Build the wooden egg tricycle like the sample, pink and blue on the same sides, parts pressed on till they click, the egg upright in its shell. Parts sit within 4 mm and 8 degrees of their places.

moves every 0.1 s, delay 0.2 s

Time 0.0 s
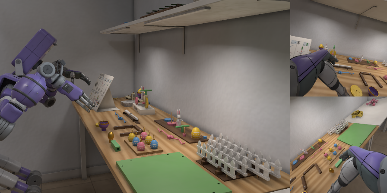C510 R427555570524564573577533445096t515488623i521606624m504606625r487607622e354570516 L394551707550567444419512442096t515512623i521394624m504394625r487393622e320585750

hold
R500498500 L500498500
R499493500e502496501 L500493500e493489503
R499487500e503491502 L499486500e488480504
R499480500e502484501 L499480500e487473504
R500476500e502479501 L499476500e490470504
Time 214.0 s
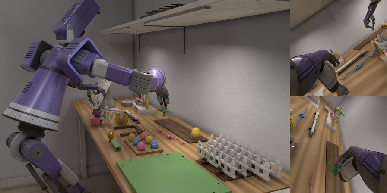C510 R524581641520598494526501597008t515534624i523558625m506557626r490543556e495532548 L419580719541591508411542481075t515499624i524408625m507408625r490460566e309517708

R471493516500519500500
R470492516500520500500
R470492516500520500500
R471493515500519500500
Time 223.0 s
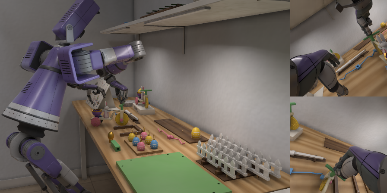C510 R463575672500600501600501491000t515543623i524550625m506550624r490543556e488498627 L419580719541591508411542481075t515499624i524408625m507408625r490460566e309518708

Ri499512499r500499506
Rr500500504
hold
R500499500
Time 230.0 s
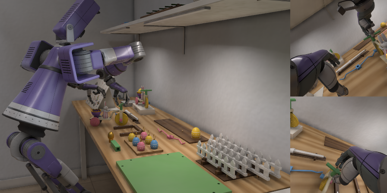C510 R463578671500600500600500491030t515524624i523569625m506569626r490540566e487498628 L419580719541591508411542481075t515499624i524408625m507408625r490460566e310517708

R538493473498487499500e526487454
R543501469498485500500m500505500e525491446
R545506468499484500500e523496440
R545507468499484499500e520502436
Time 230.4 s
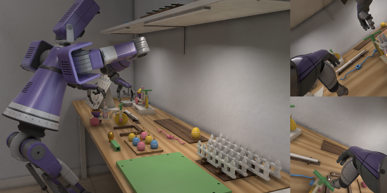C510 R472571665501600499600499502059t515510624i523584625m506584625r490540566e494493616 L419580719541591508411542481075t515499624i524408625m507408625r490460566e310517708

R544506468499485499500e517514431
R544506468499485499500e513522424
R545507468499485499500e505529420
R545507467498485499500e496528425
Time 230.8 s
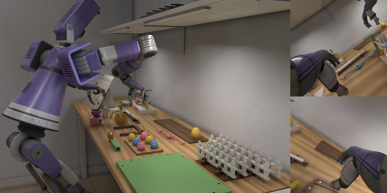C510 R491573651502600498597499524062t515509624i523585625m506585625r490540566e502494589 L419580719541591508411542481075t515499624i524408625m507408625r490460566e309517708

R547506466498484499500
R546506467499484499500
R546507467499484499500
R546506468499484499500
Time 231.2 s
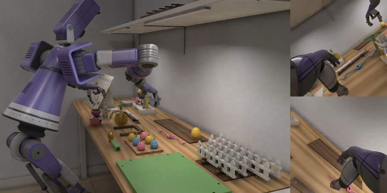C510 R512576636504600496588499548062t515509624i523585625m506585625r490540566e500505552 L419580719541591508411542481075t515499624i524408625m507408625r490460566e309517708

R545506467499485499500
R545507467499484499500
R546507467499484499500
R545506468499484499500
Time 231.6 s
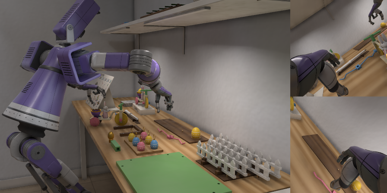C510 R528578625505600496577499563062t515509624i523585625m506585625r490540566e494509539 L419580719541591508411542481075t515499624i524408625m507408625r490460566e309517708

R546507467498484499500
R545507468498484498500
R542506470499485498500
R538505473499486499500
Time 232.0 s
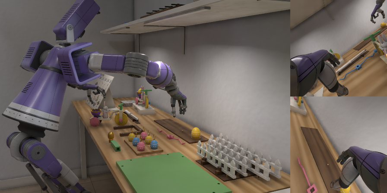C510 R547581611507600495561500579062t515509624i523585625m506585625r490540566e490511534 L419580719541591508411542481075t515499624i524408625m507408625r490460566e309517708

R530503480499489499500
R520503486499493499500
R510501493500496499500
R504501497
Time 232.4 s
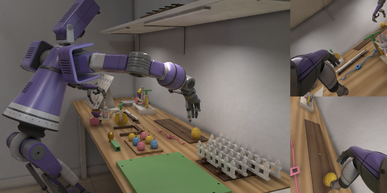C510 R563583599509599496544500590062t515509624i523585625m506585625r490540566e494511539 L419580719541591508411542481075t515499624i524408625m507408625r490460566e309517708

hold
hold
R499510500
R499521500
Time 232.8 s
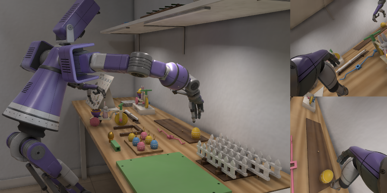C510 R565584598510599496542500591062t515509624i523585625m506585625r490540566e494511540 L419580719541591508411542481075t515499624i524408625m507408625r490460566e309517708

R500532500
R501535500
R501532499
R501524499
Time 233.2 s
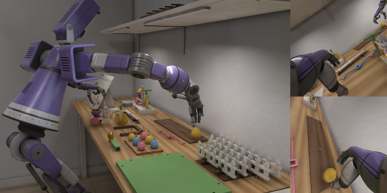C510 R565591598510599496542500591062t515509624i523585625m506585625r490540566e495513542 L419580719541591508411542481075t515499624i524408625m507408625r490460566e309517708

R501513500500500500500
hold
hold
hold
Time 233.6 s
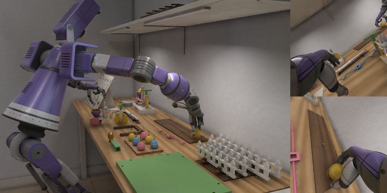C510 R565602598510599496542500591062t515509624i523585625m506585625r490540566e497517546 L419580719541591508411542481075t515499624i524408625m507408625r490460566e309517708

Rt500506500i500495500m500495500
hold
Rt500506500i500495500m500495500
Rt500504500i500495500m500495500
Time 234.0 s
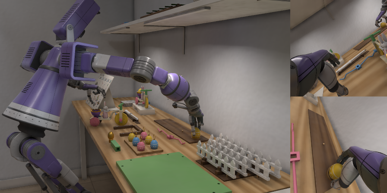C510 R566602598510599496542500591056t515511624i523582625m506583625r490540566e497517546 L419580719541591508411542481075t515499624i524408625m507408625r490460566e309517708

Rt500504500i500495500m500495500
Rt500504500i500495500m500495500
Rt500504500i500495500m500495500
Rt500504500i500495500m500495500
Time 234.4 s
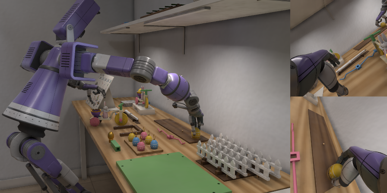C510 R566601598510599496542500591045t515517624i523576625m506577625r490540566e497517546 L419580719541591508411542481075t515499624i524408625m507408625r490460566e309517708

Rt500499500i500498500m500501500
Rt500504499m500499499
Rt501509498i500498499m500497499r500500497
Rt501511498i500496499m500495499
